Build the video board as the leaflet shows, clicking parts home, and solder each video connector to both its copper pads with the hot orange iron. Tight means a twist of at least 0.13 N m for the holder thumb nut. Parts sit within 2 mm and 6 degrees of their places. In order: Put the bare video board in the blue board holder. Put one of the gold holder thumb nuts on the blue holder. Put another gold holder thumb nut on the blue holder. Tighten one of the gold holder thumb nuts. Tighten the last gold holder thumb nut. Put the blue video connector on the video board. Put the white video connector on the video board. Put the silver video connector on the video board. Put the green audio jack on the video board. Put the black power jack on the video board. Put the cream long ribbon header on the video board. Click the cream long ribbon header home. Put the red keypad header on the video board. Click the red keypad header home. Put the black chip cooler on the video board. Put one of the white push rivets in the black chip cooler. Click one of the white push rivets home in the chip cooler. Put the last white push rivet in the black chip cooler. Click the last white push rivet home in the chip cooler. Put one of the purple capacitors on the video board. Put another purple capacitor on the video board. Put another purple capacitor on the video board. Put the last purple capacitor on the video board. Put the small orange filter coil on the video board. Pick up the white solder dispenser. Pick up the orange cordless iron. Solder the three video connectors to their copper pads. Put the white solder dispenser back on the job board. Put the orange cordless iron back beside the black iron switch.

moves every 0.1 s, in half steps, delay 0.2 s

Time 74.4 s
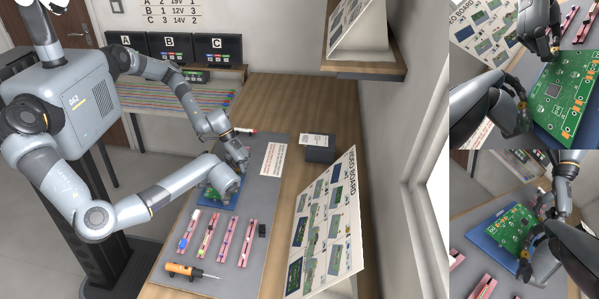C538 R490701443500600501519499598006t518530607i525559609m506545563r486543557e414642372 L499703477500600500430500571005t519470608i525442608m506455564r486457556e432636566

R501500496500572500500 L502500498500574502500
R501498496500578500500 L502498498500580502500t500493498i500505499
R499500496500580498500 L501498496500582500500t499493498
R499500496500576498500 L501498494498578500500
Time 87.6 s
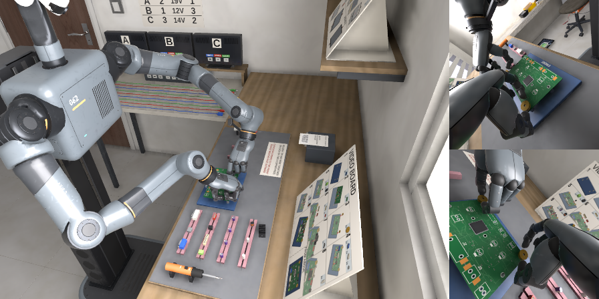C538 R490701442500600499598501520014t517524608i526567609m506543570r487541561e401654375 L500702477500600501534499594014t517475608i526434609m506456565r487458558e451625555

R503496504504412501500 L498500500498416498500t501499501m500501505r500501504e439540535
R501496504502414502500r500500501 L498498500498414498500r500501503e427572521
R500498502500412502500e560448516 L497500505500412498500
R501498504500406502500 L499500504499408496500r500500501
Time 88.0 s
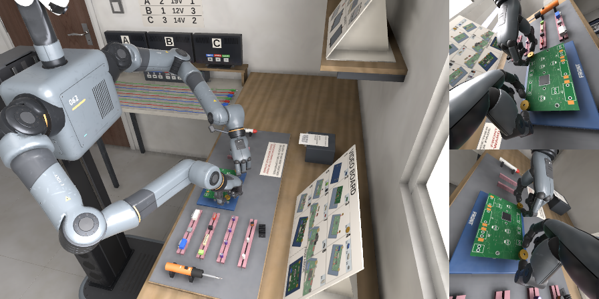C538 R491701443500600499561500579012t517526607i526567609m506543574r487540566e411639364 L500702477499600501467499594013t517474607i526433609m506456573r487459565e441626565

R497498507502398502500 L500500502499400496500
R497496505504394501500 L501500504500396498500
R497498505503394504500 L499500504502394498500
R495498505500408502500 L496500503502410498500
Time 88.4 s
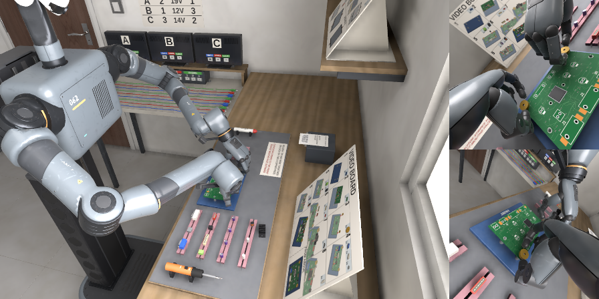C538 R491701443501600498506502600012t517526607i526567609m506543575r487540567e423631371 L499702477499600500421499561013t518474608i526433609m506457574r487460566e426644563

R495498507500428502500i500499500 L496502501502432498500i500501500
R498500502500460502500t500504500i500495500 L498502500504460499500t500495500i500505500
hold
Ri500495500 L500500498502500500500i500505500
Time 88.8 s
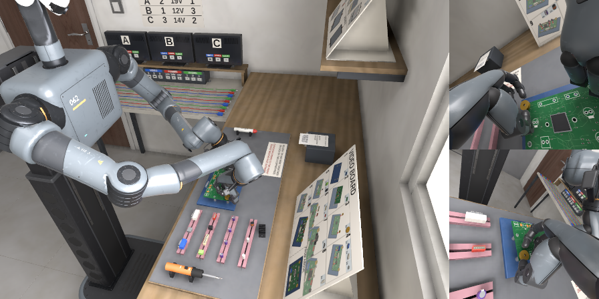C538 R490701444500600500436500577012t517526607i526566609m506543575r487540567e433628390 L499702478500600499400500491012t518474608i526433609m506457574r487459566e420658549

R498500500500502500500t500498500 Lt500502499i500501500
Rt501504498i500496497m500500499r500500499 L500500500500502500500t501495497i500506497m500500499r500500499
Rt501511495i499490494m500500497r500500497 Lt502487494i499512493m500500497r500500497
Rt501511496i499492495 Lt501489495i499510494
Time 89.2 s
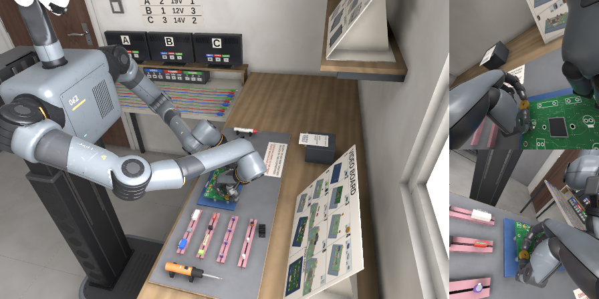C538 R490701444500600501431499572007t517529607i525561609m506543575r487540567e434627392 L499702478500600500401500485007t517470608i525438609m506457574r487459566e420659547

Rt501509497i499492497m500500497r500500497 Lt501492497i499509496m500500497r500500497
Rm500500497r500500497 Lm500500497r500500497
R500500502500514500500m500500497r500500497 L500500500500514500500m500500497
R502500500498534500500t502511496i499490495m500500497r500500497 L502500500500534500500m500500497r500500497
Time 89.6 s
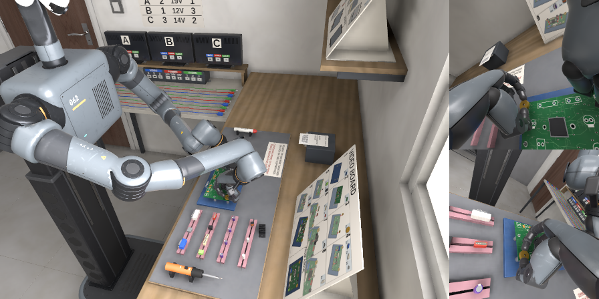C538 R490701444500600501432499573005t517530607i525560608m506543572r487540564e434627392 L499702478500600500401500486005t517469607i525439609m506456571r487459563e420659547

R504502499500562498500t502513495i499489494m500500497r500500497e472510432 L502500500500560500500m500500497e512460557
R504502499500586498500t502513494i499489493m500500497 L502502500500584500500m500500497r500499497
R506502497500598500500t501511495i499490494m500500497r500501498 L502502498500596500500t502491496i499510494m500500497
R505502495500600500500t502512495i499489494r500501498 L504500497500598500500t502490496i499510494r500499498
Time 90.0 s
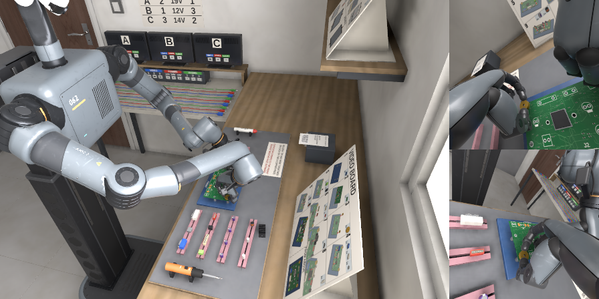C538 R490701444500600500452500588005t517530607i525559608m506543568r487541560e431629384 L499702478500600500401500511005t517469607i525440609m506456567r487459560e421655553

R505502495500598498500t502514494i499488493m500501498 L501500496500596502500t502489495i499511493m500499498r500499498
R503504495502594498500t503515493i499487492r500501499e438538458 L501500496500592502500t503487495i499512493r500499499
R503502493502590498500m500501499 L503500495498588502500t503486494i499513492
R503502493502588498500t502514493 L503500495498586502500t504487495i499513493
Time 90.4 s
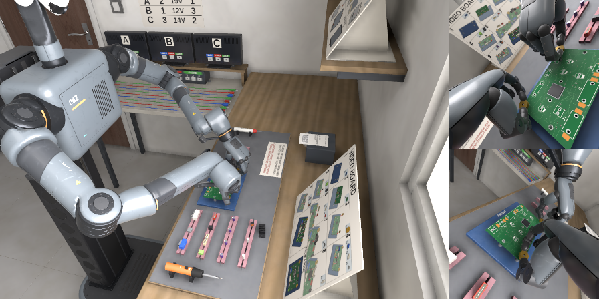C538 R491701443500600499522501597005t517530607i525559608m506544564r487541557e420631367 L499702477500600501431499573004t516468607i525441608m506456564r487458557e431638565

R501502494500586498500t502514494r500501500 L503500495498586500500
R501502494500592500500 L501498496498590502500
R501502494500602500500 L499498496498598502500
R499502494498606498500t502513494i499488493 L499498494498604502500t503488495i499512493
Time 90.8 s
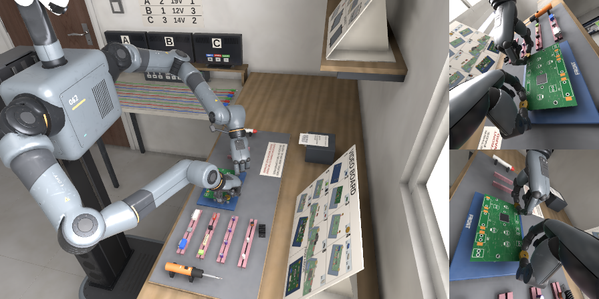C538 R491701443500600500577500564005t517530607i525560609m506545564r486542557e407644366 L500703477501600501488499599004t517468607i525441608m506455564r486457557e444624563

R499502494498606498500 L497498494500604502500
R497502494498592498500t502512494 L497498494500590502500t502489496i499511494
R497502494498570500500t502511495i499490494 L497498494500568502500t502491496i499510494
R499502494498540500500t501505498i500495497 L497498496500540500500t501496499i500505498
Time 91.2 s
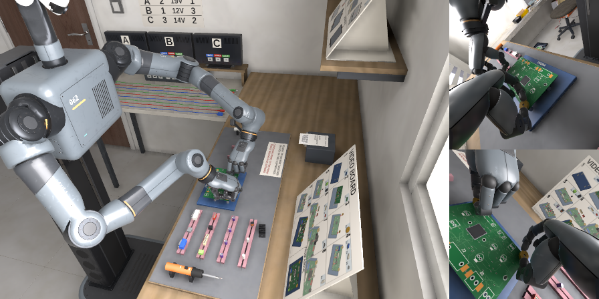C538 R490701442500600501600500493005t517530607i525559609m506545564r486543557e399658381 L500702477500600500558500581004t517468607i525441608m506455564r486457557e454627549

Rt499500500i500501500 L499498496t500501500i500501500
R499500496498500500500t500499500 L499498496502500502500i500499500
R499500496500494500500t500498500i500502500 L499498496502496502500t500501500i500498500
R502500498500480500500t500497500i500502500 L501498496500482500500t500502500i500498499
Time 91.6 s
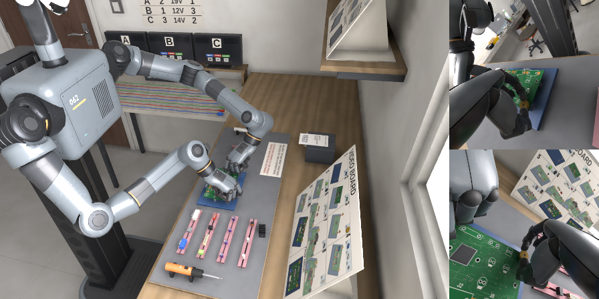C538 R490701442500600500592500460006t517530607i525560609m506545564r486543557e400661391 L500702477500600499581500558005t517469607i525440609m506455564r486457557e458627541

R502498500500464500500t500496500i500504500e501488461 L500498498500464500500t500504501i501496499
R502496502500440500500t500496500i500505500m500499505r500498504 L501498504500440500500t500505500i500495500m500501505r500501504
R503498504500414502500t500499500m500498507r500499505 L501498506500418500500t500502500m500502507r500502506e464490570
R501500504500400502500m500499507r500499505 L503500506500404500500m500501507r500502507
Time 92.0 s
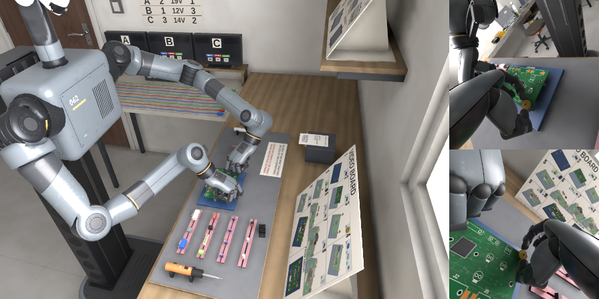C538 R490701441500600500596500473011t517527607i525563609m506545564r486543557e399660386 L500702476500600500572500569009t517472607i525438608m506455564r486457557e457627544

R501498504502394500500m500500506r500499505 L503502504500398500500t501499500m500500506r500501505
R503498504504398501500m500501504r500499505 L501502504500400498500m500499504r500500504
R502498502502402502500m500501503 L498502502500404498500m500499503e440518549
R500498502502408502500 L498500500498410498500e426558531
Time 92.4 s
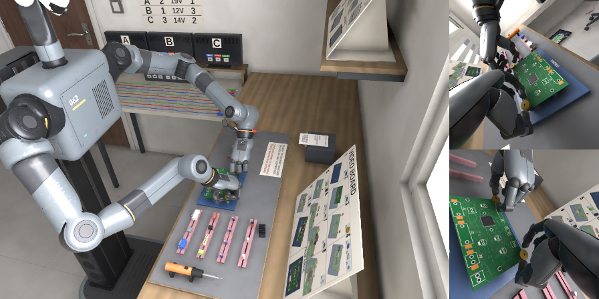C538 R491701442500600499591500541013t517526607i526566609m506543572r487541563e402651371 L500702477499600501514499599013t517474607i526434609m506457572r487460564e448625559

R501498504502408502500m500500501 L498500502498410498500
R503496504502408502500 L499498504499408496500e424582495
R499498504502402502500 L498500502499402496500
R497496505502396502500 L499500504500396498500
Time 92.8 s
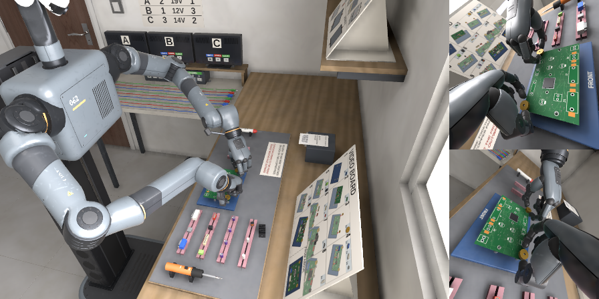C538 R491701443500600499542501591013t517526607i526566609m506544575r487541566e415635365 L500702477498600500448499585013t517474607i526434609m506456575r487459566e434633566

R495498505502394502500 L499500504502396498500
R497498505500398502500 L498502502502400498500
R497500505500416502500 L496504503502418498500e485552429
R497500505500442502500t501503500i500497500 L496502501504442499500t500497500i500503500
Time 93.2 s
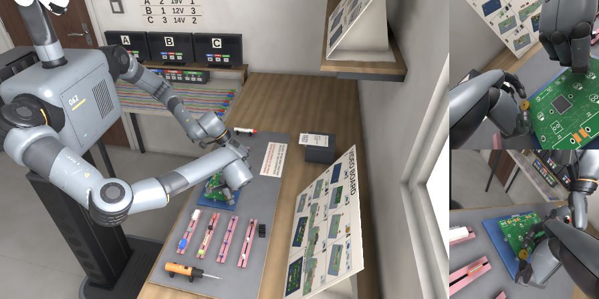C538 R491701443501600500469500595013t517526607i526566609m506544575r487541566e428629378 L500702477499600499404500528013t517474607i526434609m506456575r487459566e421653556

R496502503498470502500t500505500i499495500 L498502500504472499500t500495500i500505500
R496500501498492502500
Rt500501500i500495500 L500500500502502500500t500499500i500505500
R500500500500504500500i500499499 L500500500500504500500t500498499i500504499
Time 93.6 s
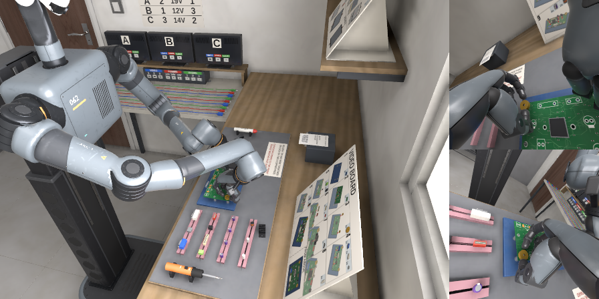C538 R490701444500600501432500573011t517527607i526565609m506544575r487541566e434627392 L499702478500600499401500485011t517473607i526435609m506456575r487459566e419661545

R500500502t501507497i499493496m500500498r500500498 Lt501490495i499510494m500500497r500500498
Rt502514494i499488493m500500497r500500497 Lt502483492i499515490r500500497
Rt501508496i499493496m500500497 Lt501489495i499511493m500500497
Rt501509496i499491496m500500497r500500497 Lt502494497i499507496m500500497r500500497
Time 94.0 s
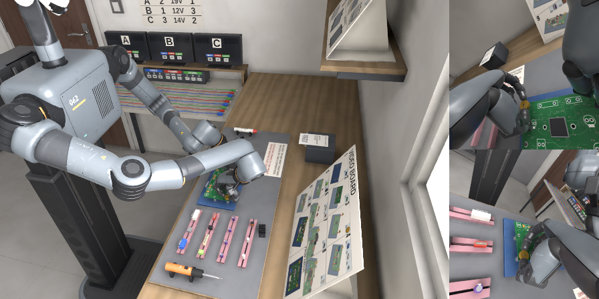C538 R490701444500600501432500573006t517529607i525560608m506544574r487541566e434627392 L499702478500600500401500486006t517470607i525440609m506456574r487459566e419661546

R500500502500504500500t502509497m500500497r500500497 L498500502500504500500t503491496i499510494m500500497r500500497
R500500502500520500500m500500497 L500500502500520500500t503490496m500500497
R502500502500544500500m500500497r500500497 L502500500500542500500t503489495i499511493m500500497r500500497
R504502499498572500500t503511495i499490495m500500497e464514425 L502500500500570500500t504487494i499513492m500500497
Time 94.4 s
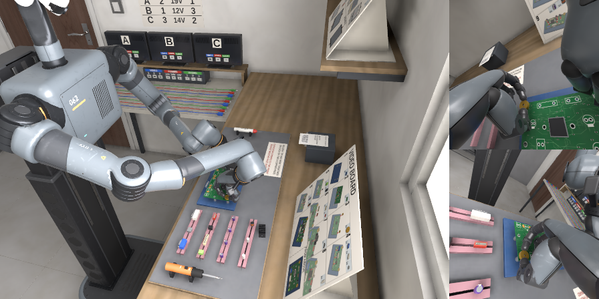C538 R490701444500600501433499574005t516530607i525560608m506544570r487541562e434627391 L499702477500600500401500487005t516469606i525440608m506456570r487459562e419660546

R504502499500590498500t503508496i499492496m500500497r500501497 L504500499500590500500t504486494i499514492m500500497r500499497
R504502497500598498500t503508497i500493497m500500497 L504500497500598500500t505485493i499515491m500500497
R505502495500602500500t503510496i499491496m500500497r500501498 L502500498500600500500t505482492i499517490r500499498e557406559
R503502495500598500500t503511495i499490494m500501498r500501499e437526444 L501502496500598500500m500499498r500499499
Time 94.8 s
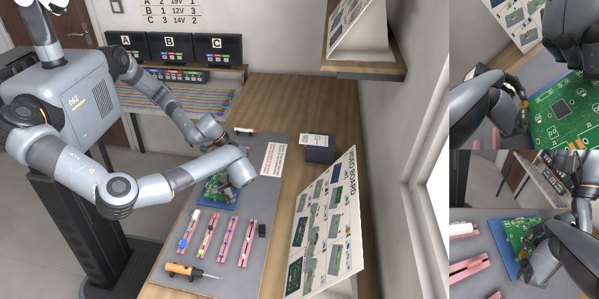C538 R490701444500600499475501597005t516530607i525559608m506544566r487541559e427630377 L500702477500600500406500533005t516469606i525440608m506456566r487459559e421652557

R501504494502594498500t503513494i499489493r500501499e433548465 L503500495498594500500t506483493r500499499
R501502494502592498500t503514494i499488493 L503502495498592502500e570428496
R501502494502592498500 L503502495500590502500t506484493i499515491
R499502496500592500500t504513494 L503502495500590500500t505485494i499515492
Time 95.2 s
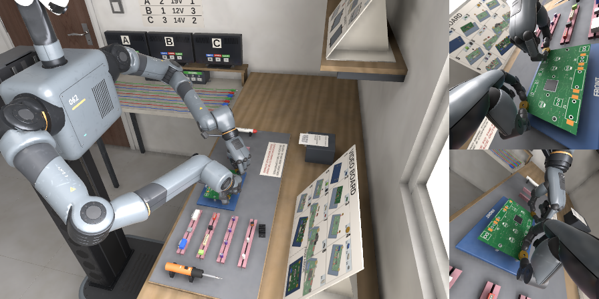C538 R491701443500600499545501589005t516531607i525559608m506545564r486542557e414636365 L500702477500600500451500587005t515469607i525440608m506455563r486458557e435632566

R499504496498598500500t504512494i499488493 L501502496498596500500i499514492
R499504494498604500500 L499500494498602502500t505486494
R499504494498608498500t503510495i499489494 L499500494500606502500
R497502494498598498500 L499500494500598502500t505487494i499513492
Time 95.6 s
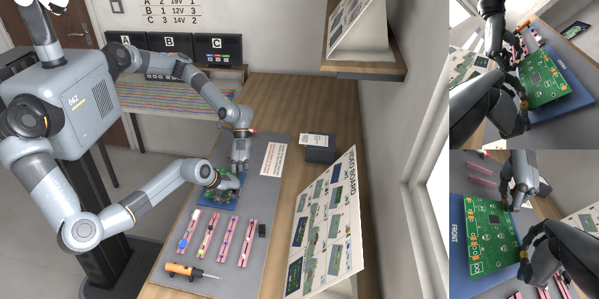C538 R491701442500600500592500539005t516531607i525560609m506545563r486543556e403651370 L500702477501600500516499599005t516469607i525440609m506455563r486457556e447627559

R497502496498578500500i499490494 L499500494500576502500
R497502496498552500500t502506497i500494496 L499500494500550500500t502492497i499508496
R499502496498524500500t500501500i500499500 L499500496500524500500t500499499i500502499
R499502496498504500500t500499500i500501500e506498499 L499500496500506500500t499501500i500499500
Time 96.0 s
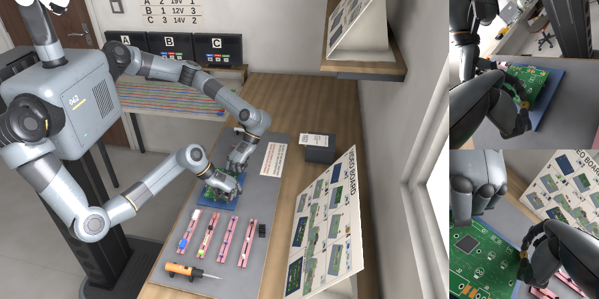C538 R490701442500600501596500470005t516531607i525559609m506545563r486543556e399661388 L500702477500600500575500566005t517469607i525440609m506455563r486457556e456629543

Rt500498500i500502500 L499500496500496500500t499502500i500498500
R500500498500488502500t500498500i500503500 L500498498500488500500t500502500i500498500
R500498500500470502500t500497500i500503500 L502498498500474500500t500503500i500497500
R502498502500450500500t500495500i500505500m500499503r500499503 L502498500500452500500t500504500i500495500m500501503r500501503
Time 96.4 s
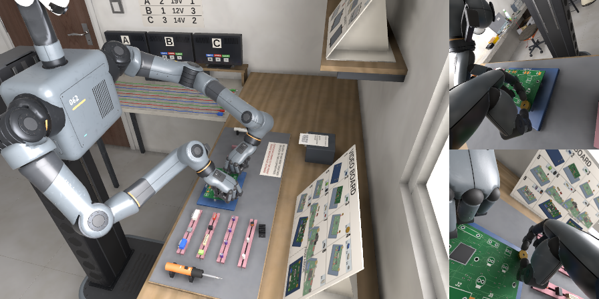C538 R490701442501600500592499461006t516530607i525560609m506545563r486543556e400661390 L500702476500600500581500559007t516470607i525439609m506455563r486457556e457629541

R503498504500424500500t501497500m500500506r500499505 L501500504500426500500t501502500m500502507r500502506e467494563
R503498504502404500500t501500500m500500506r500499505 L501498506500408500500m500501508r500502507
R501498504502396500500m500500506r500499506e524440417 L501500506500400500500m500500507r500501506
R500500502502396502500m500500505r500499505 L503502504500398498500m500500505r500500504
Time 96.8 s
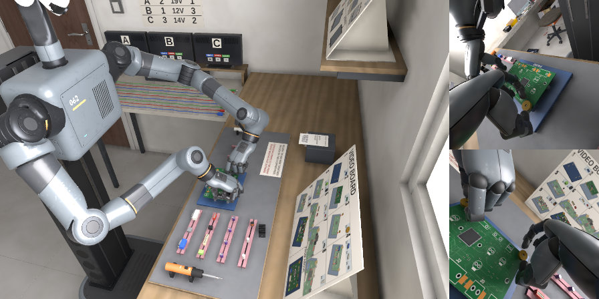C538 R490701442500600499599500488013t516525607i526565609m506544565r487542558e399658381 L500702476500600500562500579013t516474607i526435609m506456565r487458558e453628549

R502498502502402502500m500499504r500499504 L500502502500402498500m500500503e444506553
R502498502502406502500 L498500502498408498500e427548535
R500498502502408502500 L499498504498410498500r500500501e420572518
R500498502502408502500m500500501e559446514 L499500504499408496500
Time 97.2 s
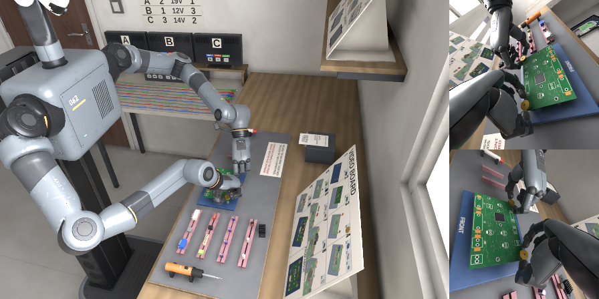C538 R491701443500600499575500566013t517526607i526566609m506544574r487540566e407644366 L500702477499600501485499599013t517474607i526434609m506457574r487460566e442627563

R500498502500404502500 L498500502499404496500
R499496506502396502500 L498500502500398498500
R497496507502392502500 L499500504502394498500
R495498507503392504500 L499502504502394498500
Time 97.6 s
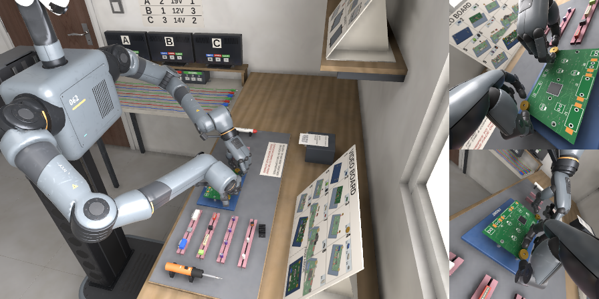C538 R491701443501600499525501597012t517526607i526566609m506543575r487540566e420632368 L500702477499600500433499574013t517474607i526434609m506457574r487460566e427643563

R495500505501410504500 L498502502502410498500
R497500505500432502500i500499500 L496502501502434500500t500499500i500501500
R496500503498458500500t500504500i499495500 L496502499504460499500t500495500i499505500
hold
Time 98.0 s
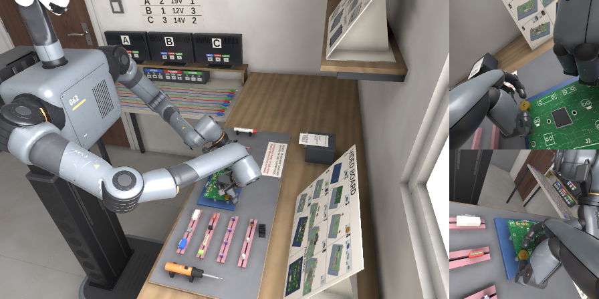C538 R490701444501600501451500587012t517526607i526566609m506544575r487540566e432628386 L500702477500600499400500508013t517474607i526434609m506457574r487460567e417660548

R498500500498500500500t500504500i499495500 L500500500502500500500i499505500
Rt501499500i500499500 L500500500500504500500i499504500
Rt501502499i500498498m500500498r500500499 Lt501498499i500505498r500500499
R498502500500502500500r500500498 Lt501490496i499510494m500500497r500500497
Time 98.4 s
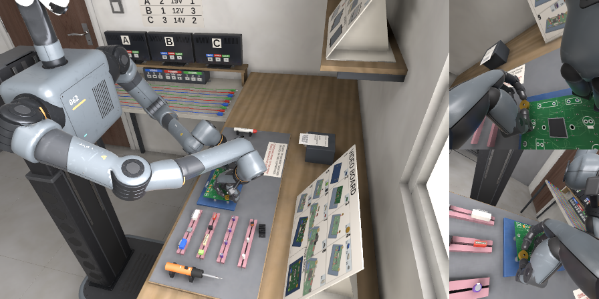C538 R490701444500600500431500572007t517529607i525561609m506544575r487540566e434627392 L499702477500600500401500485007t517470607i525438609m506457574r487460567e416663543

Rt501504499i500497499m500500497 Lt502487494i499513491
Lt501493497i499508495m500500497r500500497
Rr500500499 Lt501493498i499509496m500500497r500500497
R500500500500514500500t501504499i500496499m500500499 L500498502500514500500i499508496m500500497r500500497
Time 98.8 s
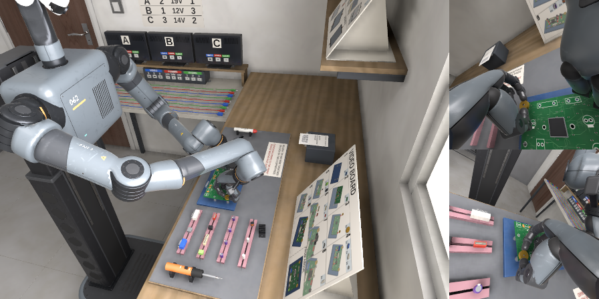C538 R490701444500600500432500573006t517529607i525560608m506544573r487540565e434627392 L499702477500600500401500486004t517469607i525440609m506456572r487459564e416662543

R502502500500534500500t501505498i500495498r500501499 L502498502500534500500m500500497r500500497e507480537
R502502498500560500500t501506498m500500499r500501499e472512434 L502500502500560500500m500500497r500500497
R504502497500584500500i500494497m500500499 L502500502500584500500t502492497i500509495m500500497
R504502497500600500500t501507498m500500499r500500499 L504500499500598498500t502491497m500500497r500499498
